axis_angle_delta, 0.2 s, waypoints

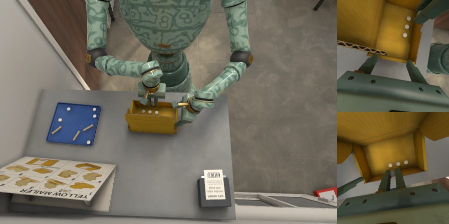R 425 -34 107, 17 -1 -98, -1 -100 1, 14. L 463 82 77, 0 -44 -90, -100 1 0, 79. Base. Camera 833 68 1029, -37 -3 -93, -6 100 -1

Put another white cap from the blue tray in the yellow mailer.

right position: 0.2 3.3 -3.4; rotation: 0.95 -0.27 0.18 0.4; gripper: 0.0
left position: -0.1 0.0 -1.1; rotation: 0.76 0.64 0.11 1.1; gripper: 7.9
base: 0.0 0.0 0.0
